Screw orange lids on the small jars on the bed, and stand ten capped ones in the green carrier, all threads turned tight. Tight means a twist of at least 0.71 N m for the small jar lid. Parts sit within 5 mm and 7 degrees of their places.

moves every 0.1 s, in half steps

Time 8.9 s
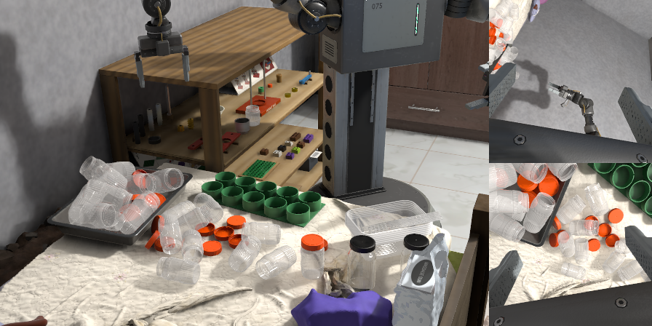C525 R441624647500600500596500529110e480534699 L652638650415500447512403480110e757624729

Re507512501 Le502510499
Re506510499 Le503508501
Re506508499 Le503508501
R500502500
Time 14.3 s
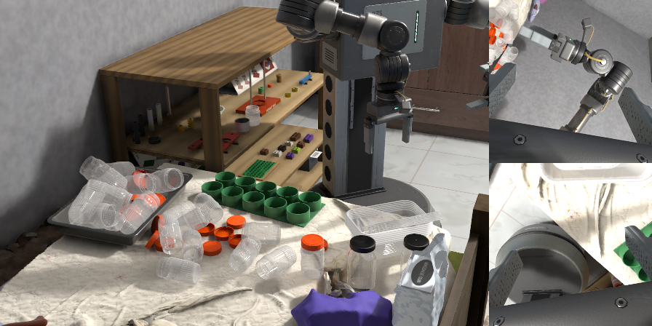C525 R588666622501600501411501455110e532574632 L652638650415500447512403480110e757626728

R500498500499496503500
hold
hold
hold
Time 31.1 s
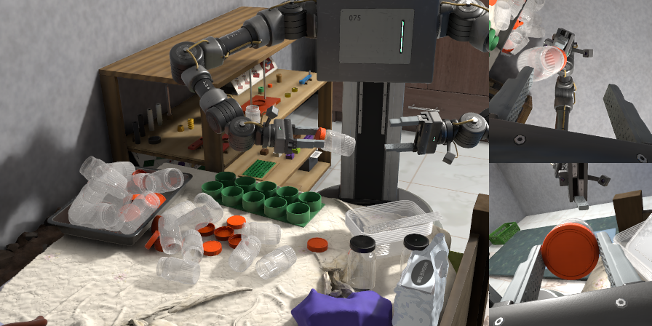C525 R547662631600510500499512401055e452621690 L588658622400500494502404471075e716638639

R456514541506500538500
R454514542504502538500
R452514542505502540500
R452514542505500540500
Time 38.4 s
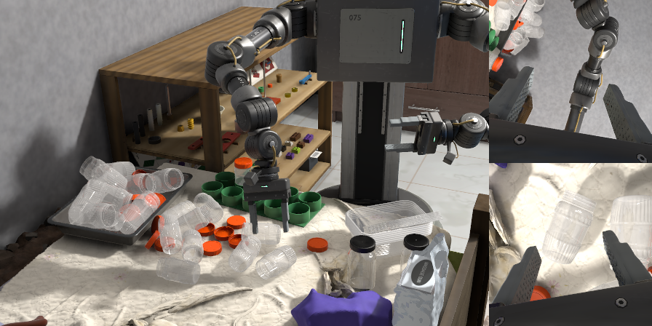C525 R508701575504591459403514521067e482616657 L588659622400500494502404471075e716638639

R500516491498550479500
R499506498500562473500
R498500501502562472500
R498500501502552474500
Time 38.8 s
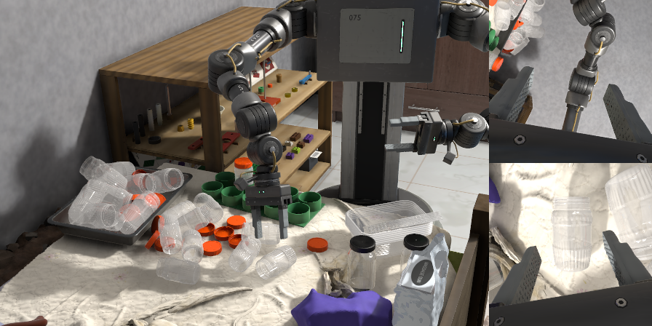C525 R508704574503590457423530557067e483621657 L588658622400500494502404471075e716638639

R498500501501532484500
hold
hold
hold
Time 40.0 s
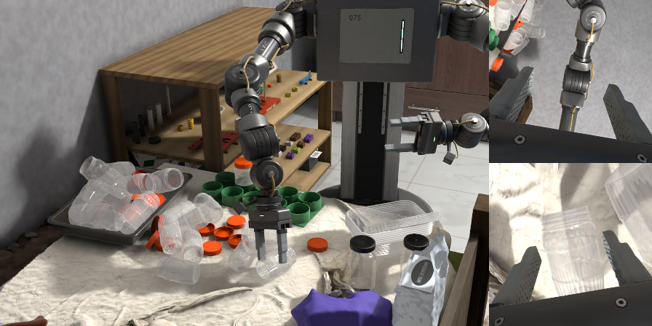C525 R508718567503590457434534567067e494631653 L588658622400500494502404471075e716638639

R502522490
R502512495
R498504496
hold
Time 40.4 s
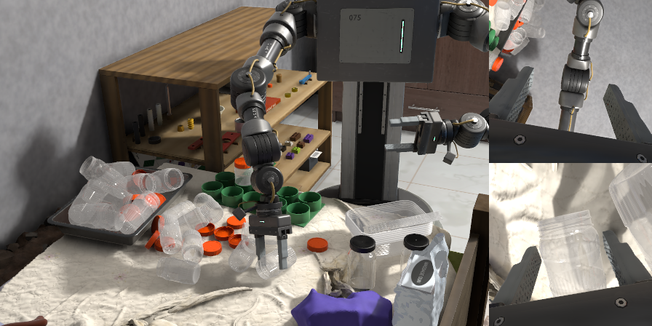C525 R508720566503590457434534567067e498633652 L588658622400500494502404471075e716638639

hold
R501500502500500500460
R500500500500502500460
R500500500500502500460
R500500500500500500460
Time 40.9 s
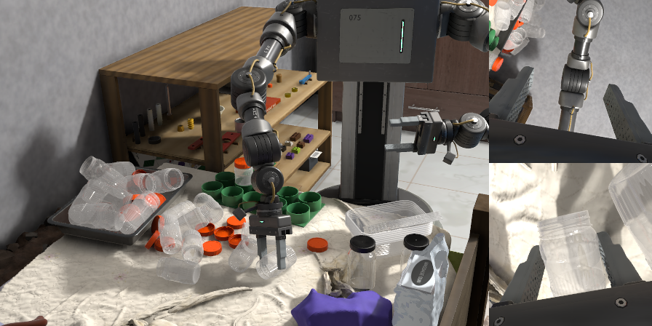C525 R508720566502590457435534568055e498633652 L588658622400500494502404471075e716638639

R501498502500498500490
R500490504500500500490
R499480507500500500490
R498462514502502499490
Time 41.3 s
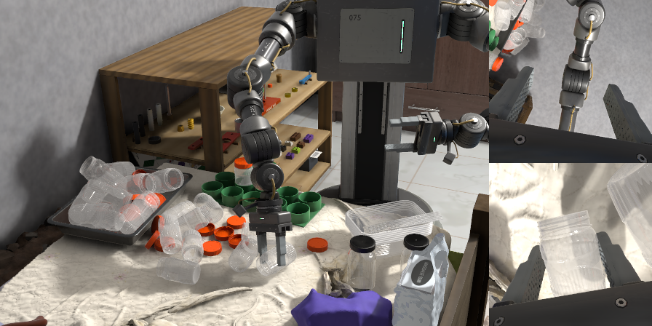C525 R508718567502590457434534567054e495632653 L588658622400500494502404471075e716638639

R499444521503504501500
R507428530507510501500e462452508
R516424541509514500500e470448502
R529430557513518500500e477452503
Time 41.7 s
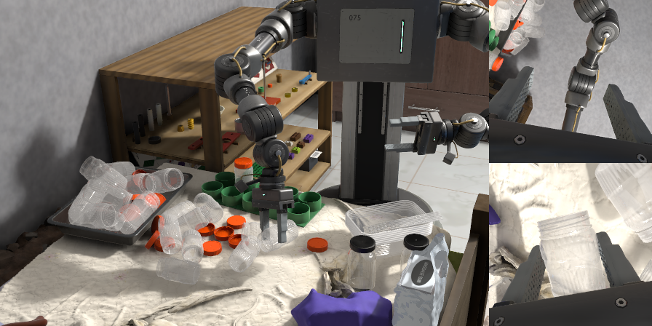C525 R510703574499592461440531574054e487623655 L588658622400500494502404471075e716638639

R539440572514522502500e487462500
R550448585516524501500e495470498
R555454591514524502500e504456491
R558456596515524503500e520434481
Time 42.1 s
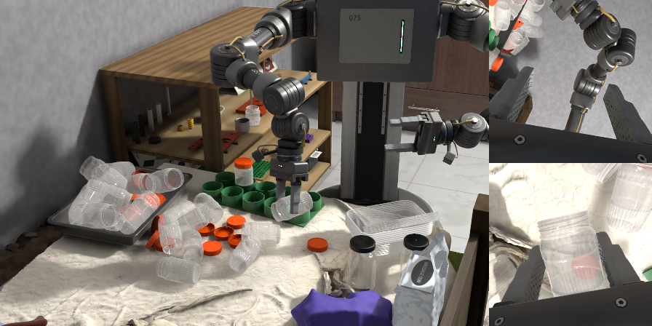C525 R521692592492595470453523585054e485615655 L588658622400500494502404471075e716638639

R557458594515524503500e528420477
R557456594516526505500e542414476 Le500500500
R555452591516526505500e553406477
R557440576514526506500e563400479 L493500499
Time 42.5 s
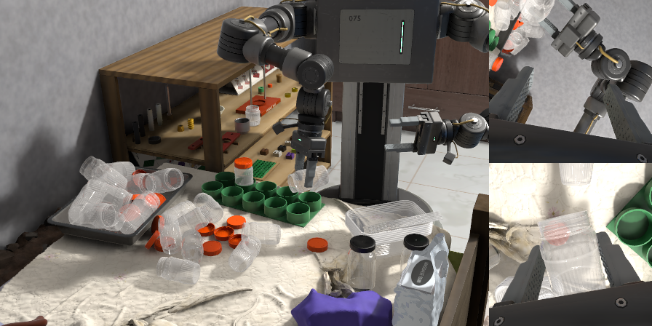C525 R532683610484597481468514594054e492598650 L588659622400500494502404471075e716638639

R555430559514524506500e575392484 L484500499
R557418541514524506500e590380492 L468498498
R557418527513526507500e598386502 L454502499
R558428517513524507500e598404506 L447500498
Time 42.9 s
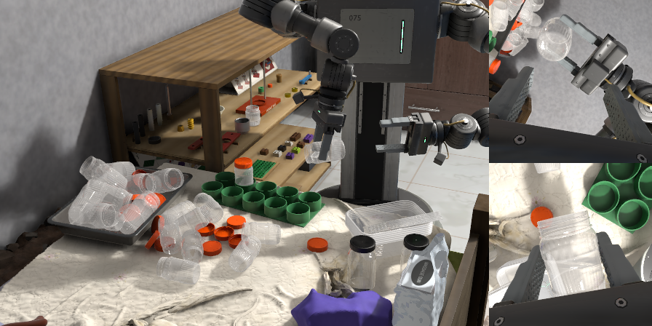C525 R544666618477597492485505599054e509575649 L580659621400500494502404471075e711640636

R556444514510520506500e592426509 L449500497
R547468508506514504500e571454507 L461500498
R532488506504508503500e551478503 L475500499
R514498502 L488498499
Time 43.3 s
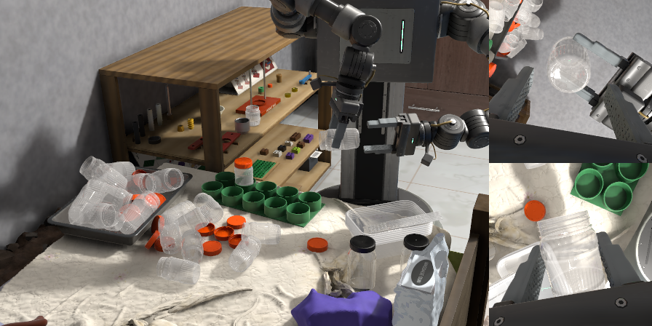C525 R552661620474596499493500600054e524564650 L573658621400500494502404471075e704642633

R507500501
hold
hold
R504498500 L496502500
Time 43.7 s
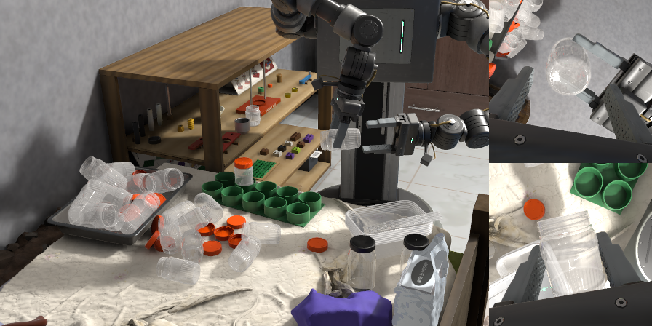C525 R553661620474597498493500600054e526564650 L573658621400500494502404471075e703642632

R511498499 L487502500
R522500500 L475500499
R534500501501500502500 L466500499
R538500501499500503500e547494500 L462500499
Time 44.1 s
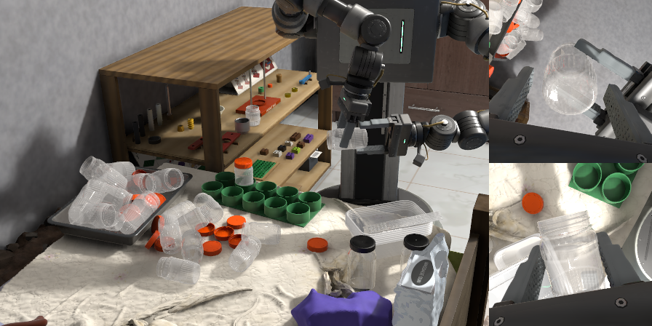C525 R558661620473596499493499600054e530564650 L567659621400500494502404471075e699644631

R536498500e548484507 L463500499
R528498502e535488507 L472498498
R518500500 L482500500499500498460
L493500499499500498460
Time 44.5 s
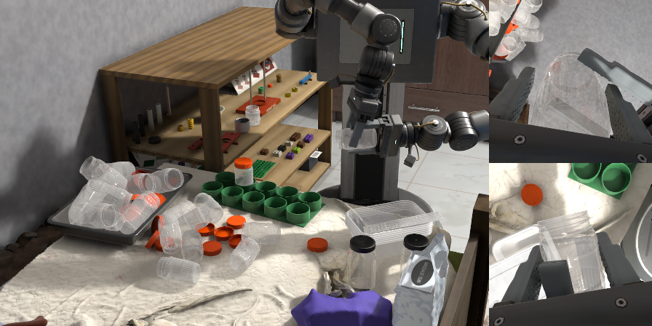C525 R563660620473596498494500600054e537562651 L562659620400500494501404471066e693645629

L496500500500500500460
L497500499501500502460
R501498502 L498500501500500500490
L500500500500500500490
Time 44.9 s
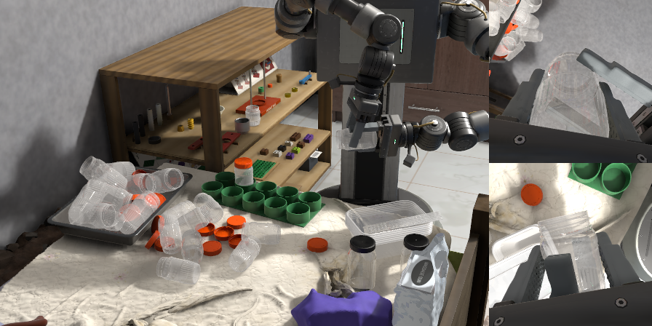C525 R563661620473596498494500600054e537562651 L562659620400500494502404471054e693645629

L500500500500500500490
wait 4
R500498500500500500518
hold
hold
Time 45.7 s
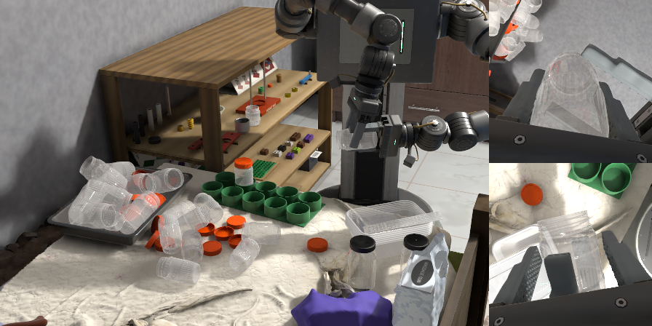C525 R563660620473596498494500600072e537562651 L562659620400500494502404471053e693645629

hold
R500500500
hold
R498500501 L505498502
R494500501 L517500503
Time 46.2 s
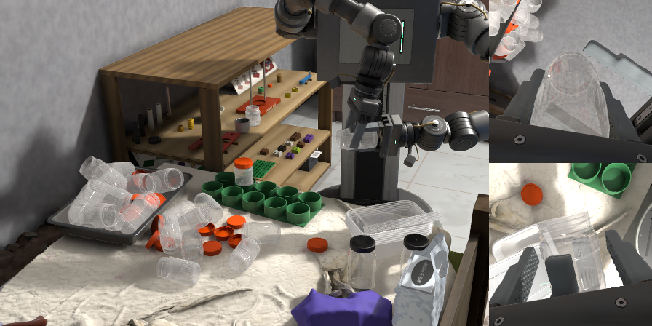C525 R563660620473596498494500600072e537562651 L563659620400500494502404471053e693645629

R488500499 L535500502
R481500498 L553500502e550484515
R471502501502496499496 L560498503e554480517
R459504503504492498500 L555498503500500500500
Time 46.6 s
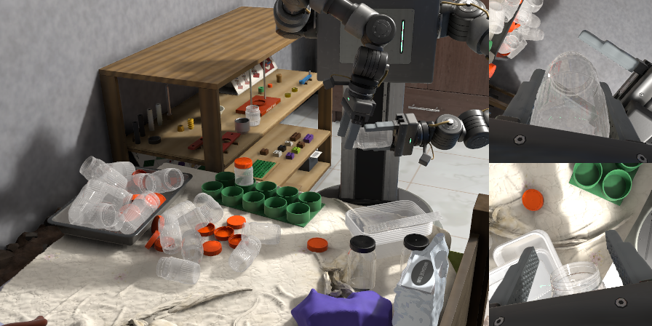C525 R558661620473596499492499600072e534562651 L574658621400500494502404471053e702642632

R445508503505484497500 L538500503
R433512505507474496500
R425516507509468495500
R421518509509464495500
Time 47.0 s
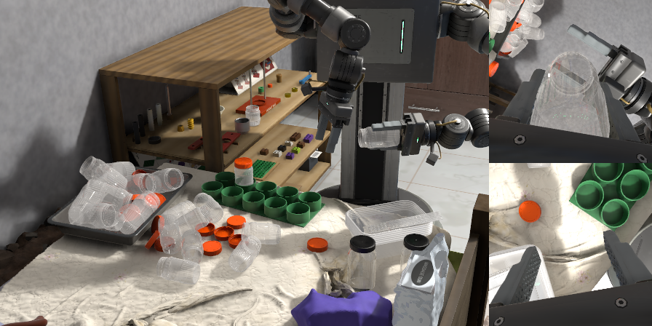C525 R546663621475597499476495597068e521562652 L577658621400500494502404471053e707641634

R421520509509462495500 L500500500
R420518510509460495500e413516515
R420518510508462494500e408526518
R420520510508462494500e405532521
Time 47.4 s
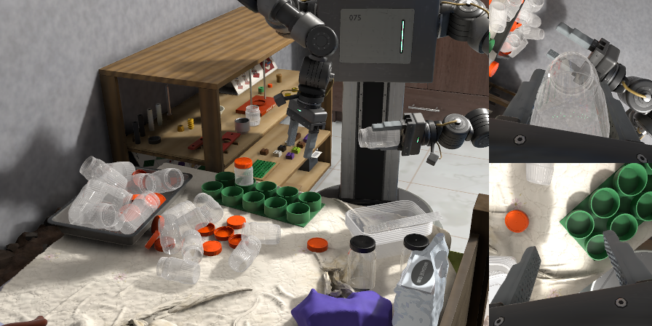C525 R527668623480598499447490584068e503565655 L577659621400500494502404471053e707641634

R421520509508462494500e417526527
R421518509506460495500e419528530
R421518509506460495500e422530533
R420518510506460495500
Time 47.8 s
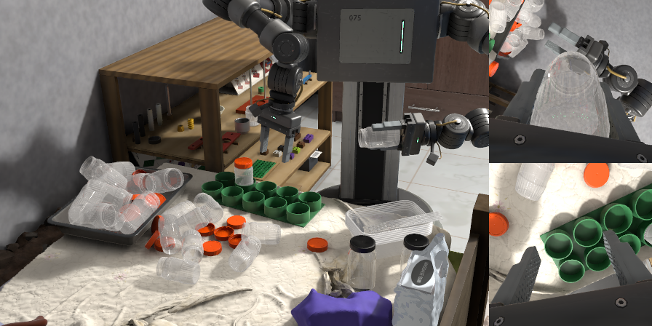C525 R511672624485599499425489565068e486571661 L577658621400500494502404471053e707641634

R419520508506460495500e434524538
R421518509504462495500e435528540
R420520510504460495500e440530540
R421520509504460495500e440536542
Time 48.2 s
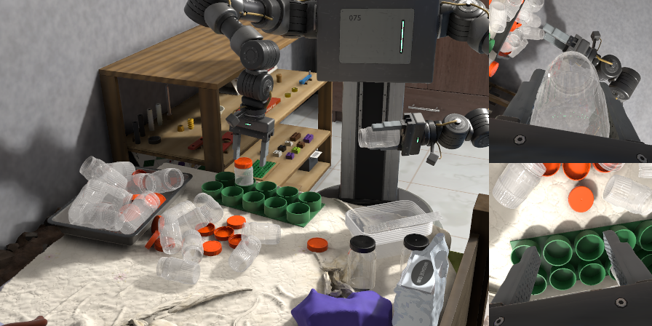C525 R496675626489599499411490544068e472576669 L577658621400500494502404471053e707641634

R434530507504460495500e450540534
R449542506504460494500e464542523
R466556504504460494500e474554511
R483568502502460495500e483558502
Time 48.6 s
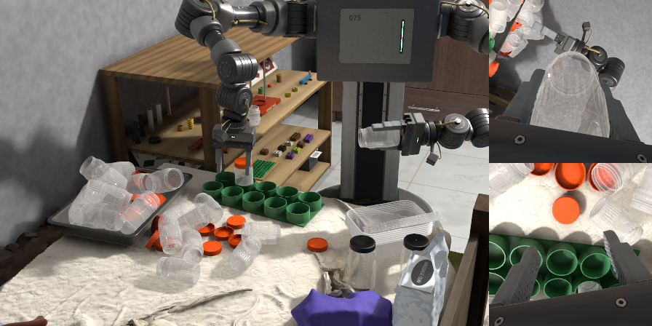C525 R484685627494600500401494513068e464586675 L577658621400500494502404471053e707641634

R494578501502460495500
R500582500502460495500e496558493
R503580501502462495500e495566496
R503576501500464496500e501554493
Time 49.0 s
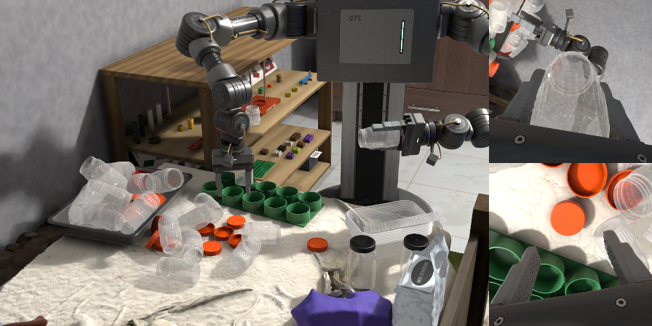C525 R484700627497600500401497488068e462598673 L577659621400500494502404471053e707641634

R502564499500468496500e503540492
R500548500500476496500e505526493
R501532502499486498500e501520497
hold
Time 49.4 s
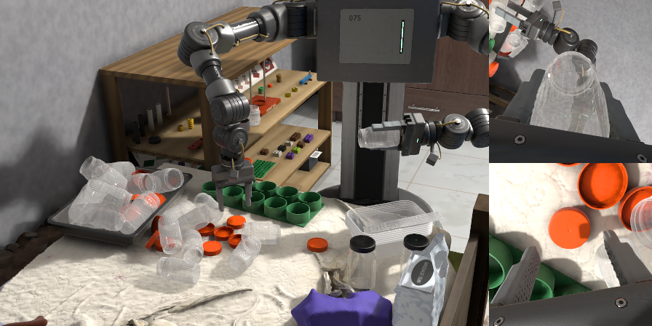C525 R484712627500600500405500470068e463605672 L577658621400500494502404471053e707641634

R500502500500498500500
hold
hold
R500508500
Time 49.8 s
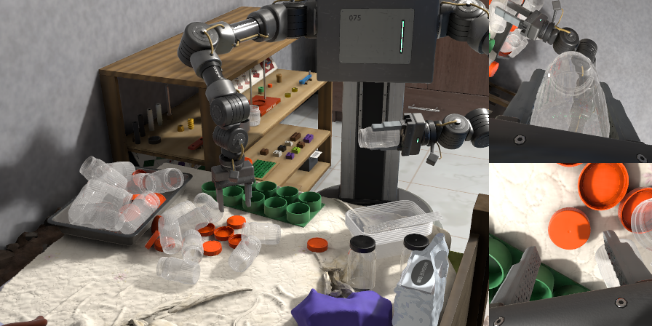C525 R484712627500600500405500470068e464605672 L577659621400500494502404471053e707641634

R501518502
R501534502
R502546499
R500548500
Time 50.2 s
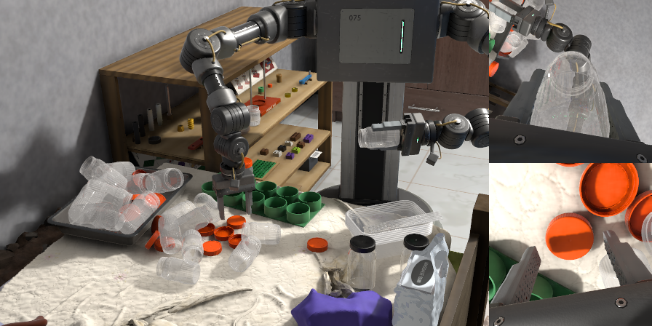C525 R484719627500600500405500470068e465610671 L577659621400500494502404471053e707641634

R502542499
R500530500
R500518500
hold
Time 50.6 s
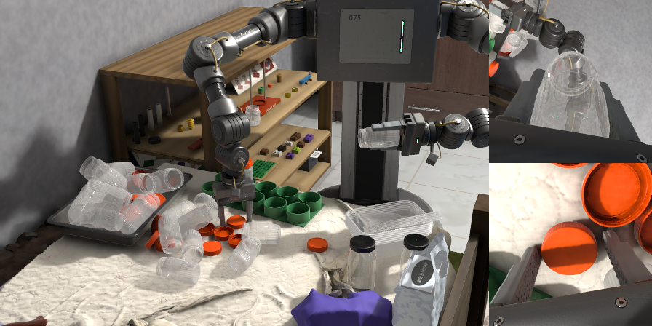C525 R484725627500600500405500470068e466614669 L577659621400500494502404471053e707641634

R501502502
R501500502500500500460
R500500500500500500460
R500500500500500500460
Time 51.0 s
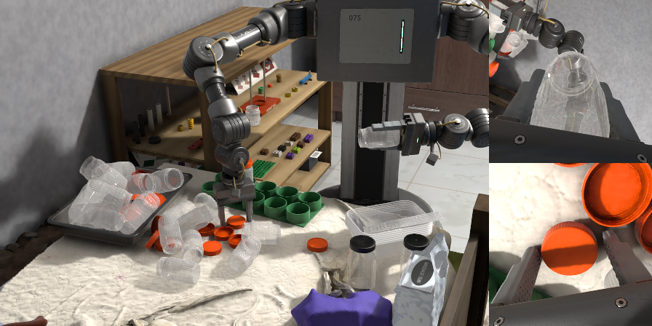C525 R484725627500600500405500470060e466615670 L577659621400500494502404471053e707641634

hold
R500500500500500500460
R500500500500500500490
R500498500500500500490
R500490500500500500490
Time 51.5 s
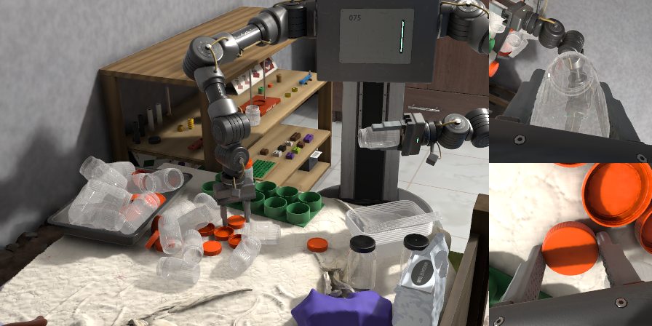C525 R484725627500600500405500470055e466615669 L577659621400500494502404471053e707641634

R500480500
R502464499501498497500
R502450499499494494500
R503442501499488489500
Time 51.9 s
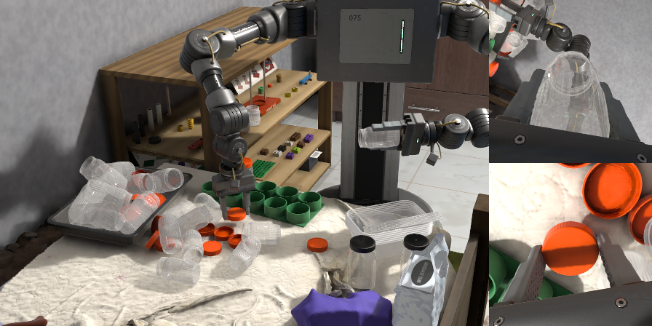C525 R485717627502600500406502467055e464610671 L577659621400500494502404471053e707641634

R503440501501484484500
R506444499500478478500
R511448499498474474500e477484530
R518454500497472472500e481490525
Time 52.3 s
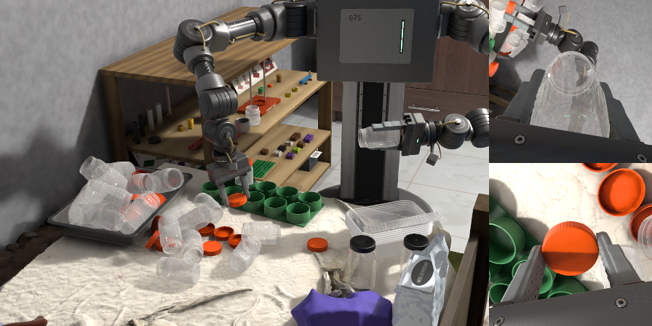C525 R486706627516599501412514454055e459604677 L577659621400500494502404471053e707641634

R523458497495472473500e487492518
R533462494493472472500
R540464495492472471500
R543468496492472471500
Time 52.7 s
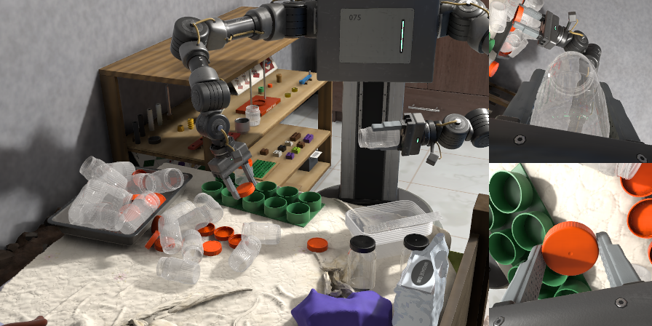C525 R494698626538593502430530435055e457603680 L577659621400500494502404471053e707641634

R546468492490474471500
R546468492488474472500
R546466492488474472500
R545466495485476471500
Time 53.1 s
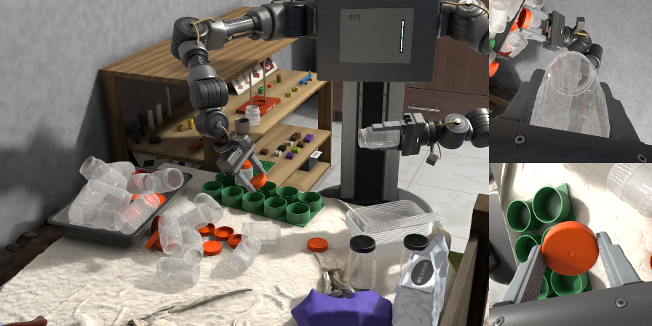C525 R503691625555584503451535420055e457603680 L577659621400500494502404471053e707641634

R546466492484476472500
R546466494483478471500
R544466493483478471500
R544466493483480471500
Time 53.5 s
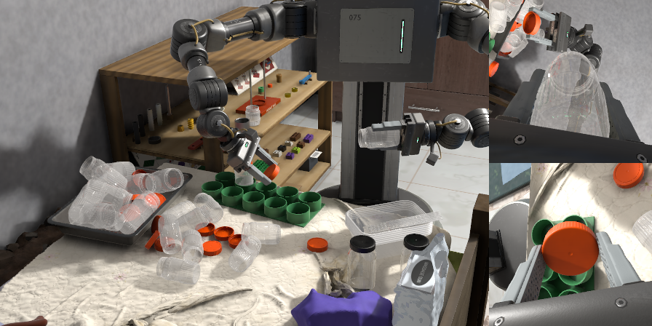C525 R512684623570571504472532410055e456604681 L577659621400500494502404471053e707641634

R544466493481480472500
R545466495479482472500
R542466494478482471500
R542464494478484471500
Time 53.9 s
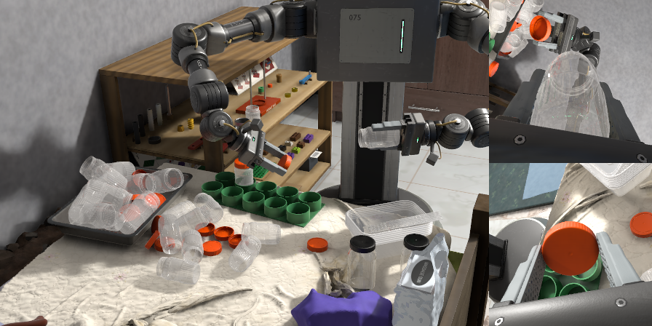C525 R521676622583556505491522403055e456607681 L577658621400500494502404471053e707641634

R542464494477484472500
R542464494477486472500
R542464494476488470500
R543464492476490470500
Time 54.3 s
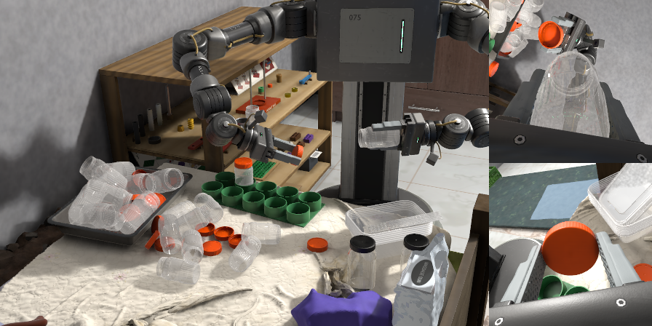C525 R531669621592538505503506400055e456612681 L577659621400500494502404471053e707641634

R541464493474490471500 L498500501
R542464494474492471500 L493500499
R542466494474492471500 L484500499
R543470496474494471500 L468500498
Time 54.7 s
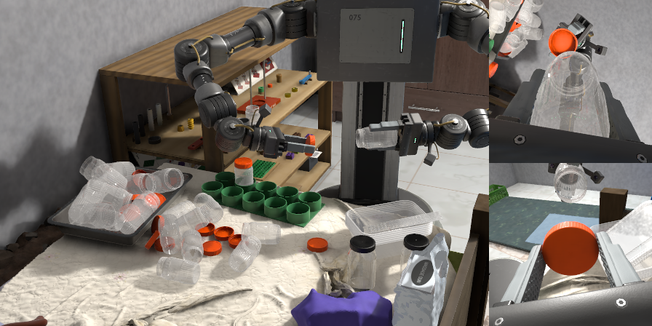C525 R539662619598520506509485401055e457619681 L575659621400500494502404471053e705642634

R543476496474496471500 L454500499
R540484500475498472500 L445500499
R535490502479498477500 L449500497
R528494502485500483500 L461498498e462502483
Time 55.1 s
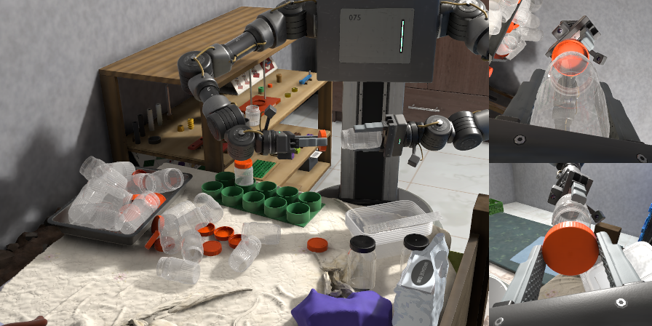C525 R547658619600503506507468406055e460628681 L564659621400500494502404471053e696645630

R519496502490500489500e505510497 L474500498
Re503502496
R503500501
hold
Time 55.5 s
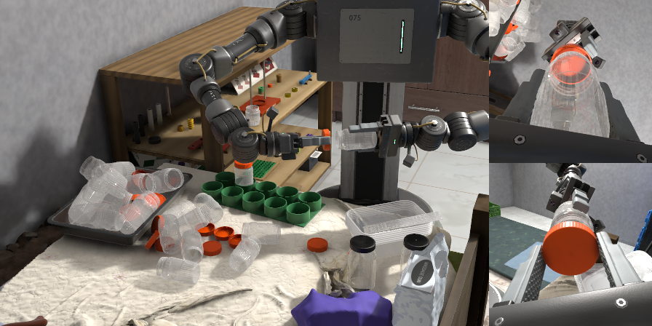C525 R549658620600500506505465407055e461630681 L562659620400500494502404471053e693644629

hold
R504500500
R511500499
R520502499
R526502498
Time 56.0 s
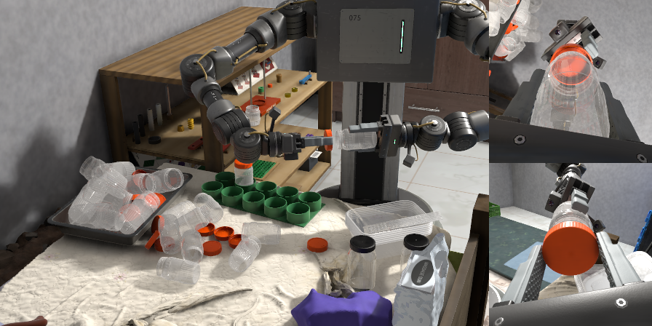C525 R551659619600500506505465406055e461630680 L562659620400500494502404471053e693644629

R527502500
R525500501
R519500502
R512500501504500500500 L500498500496500500500
